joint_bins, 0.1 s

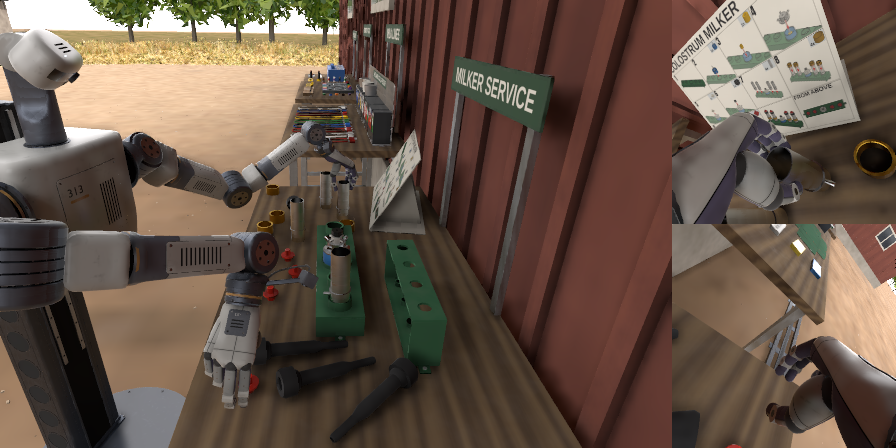R joints 105 28 -117 96 -96 103 -40, 540 -217 100, -11 -2 -99, 19 -98 0, 36, tips 15 21 125, 24 72 126, 6 72 125, -10 40 66, -22 39 59. L joints 31 50 24 75 30 -87 -2, 518 689 124, 0 0 -100, -86 -51 0, 39, tips 15 -19 125, 21 -73 126, 4 -73 126, -12 -72 122, -28 -73 109. Torso joints 589. Base. Camera 797 -680 641, -20 88 -43, 97 22 1

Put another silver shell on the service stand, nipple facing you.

128 128 128 128 128 128 128 96 128 128 128 128 128 128 128 128 128 128 128 128 128 128 128 128 128 128 128 128 128 128 64 129 120 127 128 128 128 128 130 127 128 129 128 128 128 128 128 128 128 128
